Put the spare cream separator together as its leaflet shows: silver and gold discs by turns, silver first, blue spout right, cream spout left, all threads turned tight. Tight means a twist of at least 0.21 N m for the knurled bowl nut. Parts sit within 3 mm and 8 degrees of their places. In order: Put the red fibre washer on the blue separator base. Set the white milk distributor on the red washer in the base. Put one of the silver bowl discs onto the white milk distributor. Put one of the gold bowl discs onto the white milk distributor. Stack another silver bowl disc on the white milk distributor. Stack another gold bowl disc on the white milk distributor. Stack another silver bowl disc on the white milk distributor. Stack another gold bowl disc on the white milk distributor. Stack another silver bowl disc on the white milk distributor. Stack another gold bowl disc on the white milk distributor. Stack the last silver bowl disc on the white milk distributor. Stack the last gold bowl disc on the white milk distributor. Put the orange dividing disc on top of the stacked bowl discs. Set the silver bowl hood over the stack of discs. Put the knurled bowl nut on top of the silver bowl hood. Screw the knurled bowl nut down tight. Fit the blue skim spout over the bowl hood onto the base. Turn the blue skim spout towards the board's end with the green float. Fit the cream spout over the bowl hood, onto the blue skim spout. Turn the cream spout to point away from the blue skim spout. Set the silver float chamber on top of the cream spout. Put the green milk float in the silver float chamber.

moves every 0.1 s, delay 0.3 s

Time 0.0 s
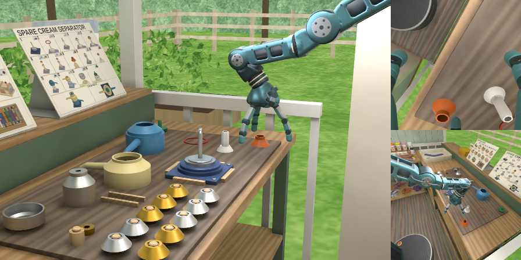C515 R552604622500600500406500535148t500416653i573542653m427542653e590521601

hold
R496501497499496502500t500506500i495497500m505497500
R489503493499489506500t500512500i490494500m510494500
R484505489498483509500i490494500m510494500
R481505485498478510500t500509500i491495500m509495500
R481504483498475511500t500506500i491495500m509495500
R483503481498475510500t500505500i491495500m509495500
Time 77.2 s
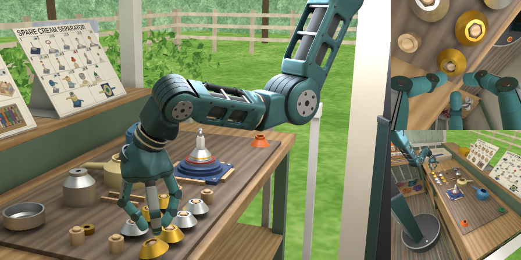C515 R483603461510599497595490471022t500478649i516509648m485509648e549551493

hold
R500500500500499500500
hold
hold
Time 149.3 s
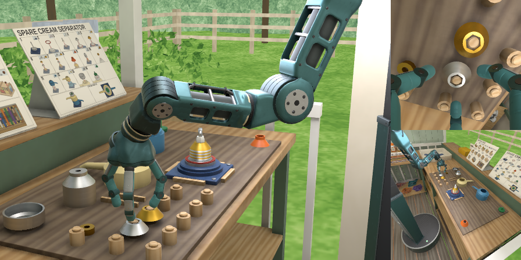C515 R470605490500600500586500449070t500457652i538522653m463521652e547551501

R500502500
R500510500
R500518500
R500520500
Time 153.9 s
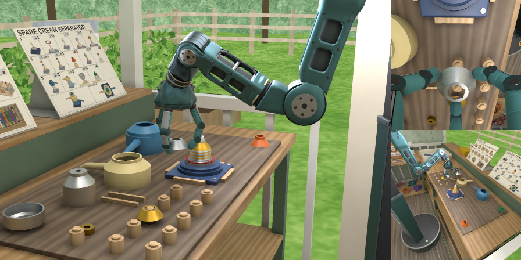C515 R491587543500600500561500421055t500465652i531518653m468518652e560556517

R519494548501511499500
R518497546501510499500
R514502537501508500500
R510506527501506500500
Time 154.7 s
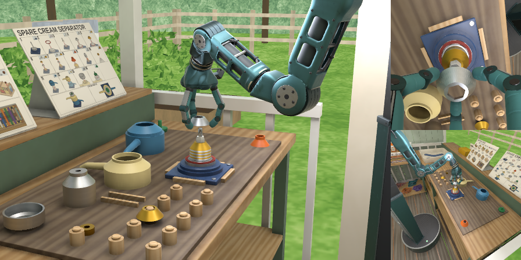C515 R504583581500600500534500406055t500465652i531518653m468518652e558554529

hold
R500512500500500499500
R500523500500499499500
R500527499
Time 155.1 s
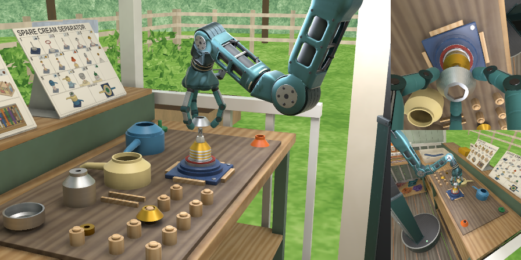C515 R505584582500600500534500406055t500465652i531518653m468518652e558554529

R500524499
R500519500500500500500
R500514500
R500511500
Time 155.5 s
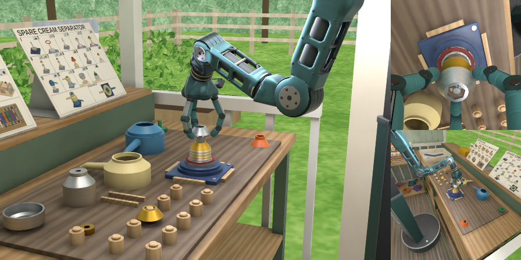C515 R505592582501600500535500406055t500465652i531518653m468518652e560555527

R500509500
R500505500
hold
hold
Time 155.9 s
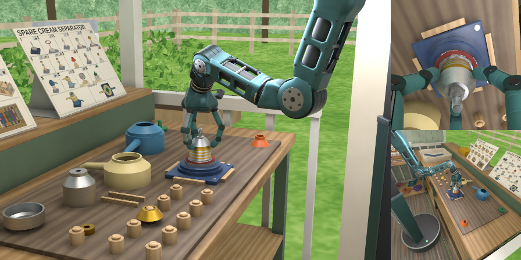C515 R505599582501600500535499406055t500465652i531518653m468518652e561555526

Rt500501500i499499500m501499500
Rt500501500i500500501m501500500
Rt500499500i501501500m499501500
Rt500498500i501501500m498501500
Rt500497500i502501499m497501500
Rt500497500i503502500m497502500
Rt500495500i505503500m496502500
Rt500495500
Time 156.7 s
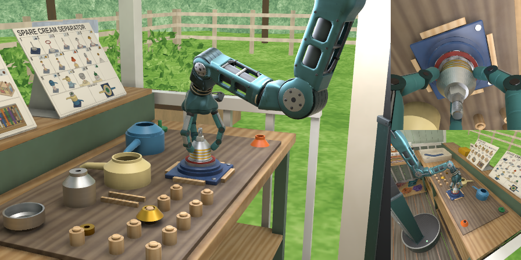C515 R505600582501600500535500406058t500463652i532519653m467519652e562555526

hold
hold
R500493499
R499481498500499500500
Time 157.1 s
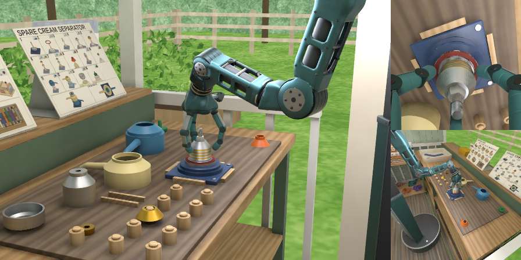C515 R505600582501600500535500406068t500458652i537521653m463521652e562555526

R495475488500496500500
R489476472500492500500
R485484459500489500500
R482493453499487500500
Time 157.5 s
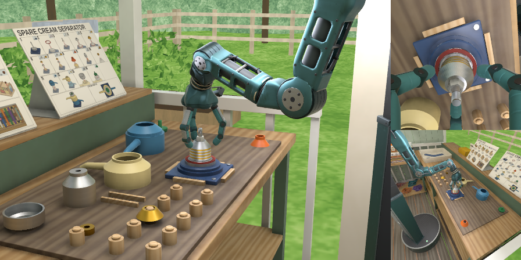C515 R504595581501600500536500407069t500457652i537522653m463521652e561555526

R481501451499485500500
R481506451499484500500
R481509452500484500500
R482511453500485500500
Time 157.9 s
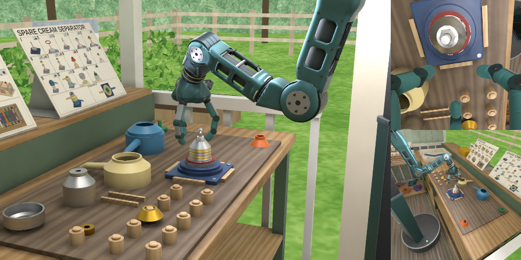C515 R498589563501600500551500414069t500457652i537522653m463521652e561556522

R482512452499485500500
R481513452499485501500
R481515452499485501500
R482515453499485501500
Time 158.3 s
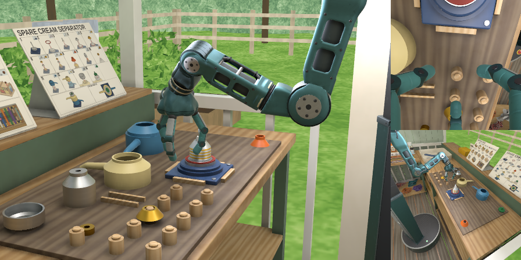C515 R491593542501600501570500429069t500457652i537522653m463521652e563557516

R482515454499486500500
R482516455499486500500
R484515459499488501500
R487512467499491501500
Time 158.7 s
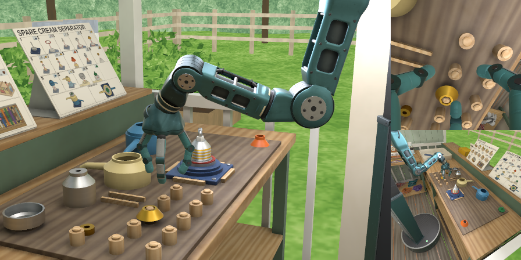C515 R484599524501600501583500444069t500457652i537522653m463521652e562557512

R492507479499494500500
R497503491
hold
R500500501500500501500
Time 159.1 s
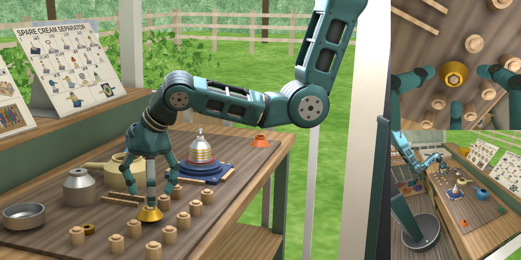C515 R477605505500600501592500461069t500457652i537522653m463521652e558556509

hold
hold
R500509499
R500519499
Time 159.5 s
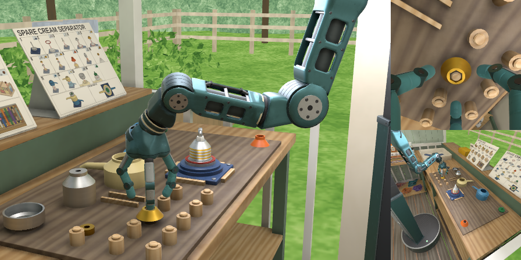C515 R477606504500600500592500462069t500457652i537522653m463521652e557556508

R501521500
R501517501
R500513501
R500510500
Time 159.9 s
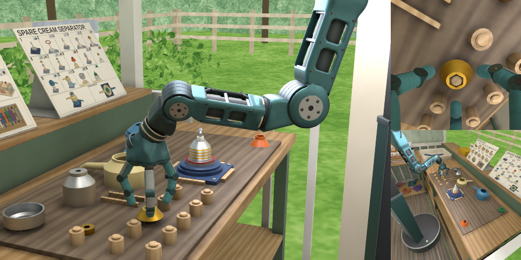C515 R477611504500600500592500462069t500457652i537522653m463521652e558556508

hold
hold
R500500500
hold
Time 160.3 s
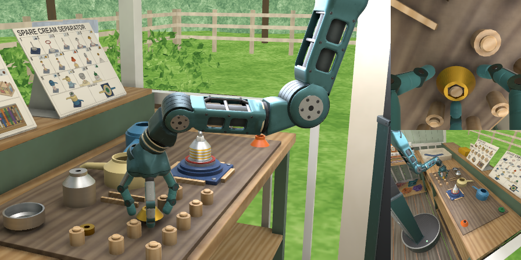C515 R477616504500600500592500462069t500457652i537522653m463521652e558556508

Rt500502500i497498499m502499500
Rt500505500i495497499m504498500
Ri495497500
Rt500505500i496498500m504498500
Rt500505500i496498500m504498500
Rt500505500i496498500m504498500
Rt500501500i499500500m501500500
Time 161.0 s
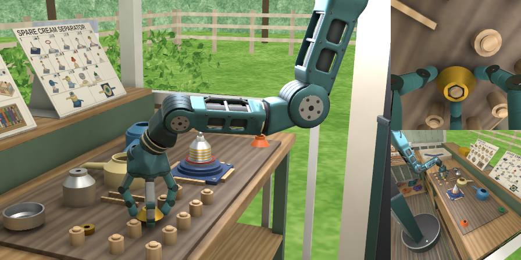C515 R477616504500600500592500462061t500461652i533519652m466520652e558556508

Ri498499499m502499499
Ri498499499
hold
Rt500502499
hold
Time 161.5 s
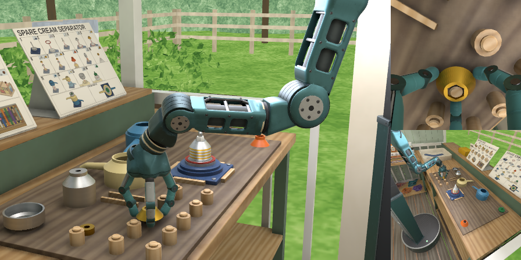C515 R477616504500600500592500462058t500463653i532518652m467519652e558556508

hold
hold
Rt500501500
hold
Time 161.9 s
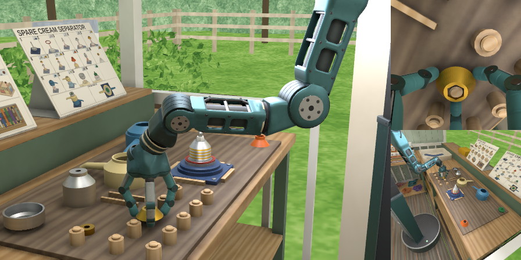C515 R477616504500600500592500462058t500463652i532518652m467519652e558556508

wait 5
R500501500
Rm501499500
hold
hold
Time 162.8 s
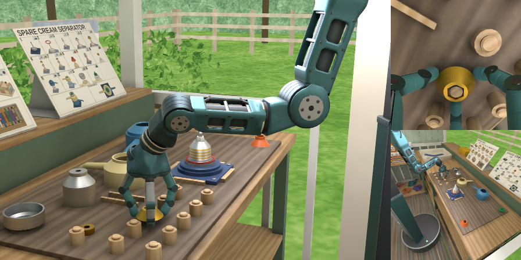C515 R477616504500600500592500462058t500463652i532518652m468519652e558556508

Ri499499500
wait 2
R500487500
R501473502500501500500
R506466515500505500500
R512466529500510500500
R515470539500514500500
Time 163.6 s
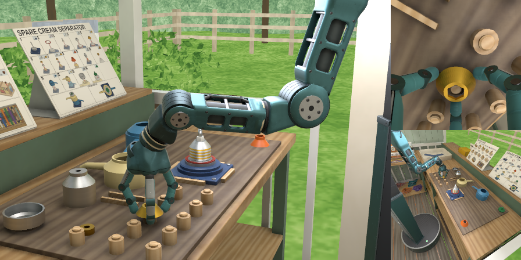C515 R477613504500600500592500462058t500463652i532518652m467519652e558556508

R517474544500516499500
R518478547500518499500
R518480549500519499500
R519482549501519499500
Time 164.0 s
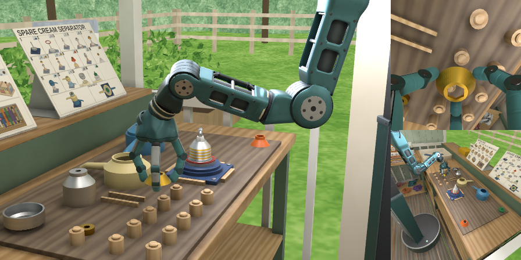C515 R482599517499600500585500447058t500463652i532518652m467519652e561556511

R519483549501519500500
R519484550501520500500
R519486550501520500500m502498500
R519487550500520499500m502498500
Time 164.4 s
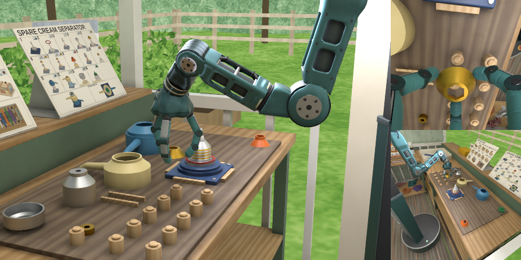C515 R488591536500600499570499428058t500463652i532518652m467519652e562557515

R519489550500520499500m502499500
R519491550501519499500
R519494549501518500500
R516500540501515500500
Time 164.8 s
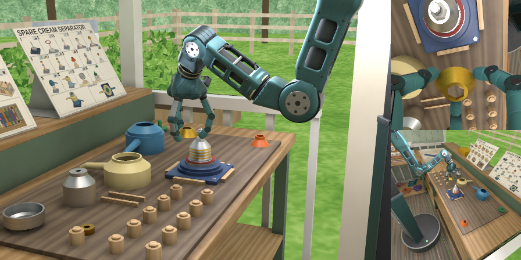C515 R497584560500600499541499409058t500463652i532518652m467519652e560556520

R512505528501510500500
R506505515501505499500
hold
hold
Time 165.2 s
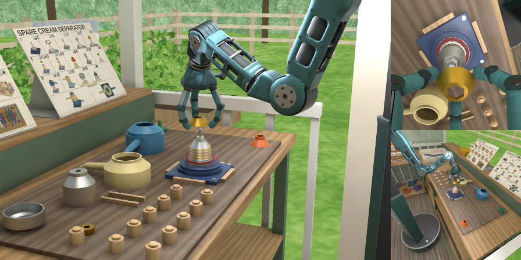C515 R504583579500600499518499402058t500463652i532518652m467519653e557554528

hold
hold
hold
R500514500499500501500
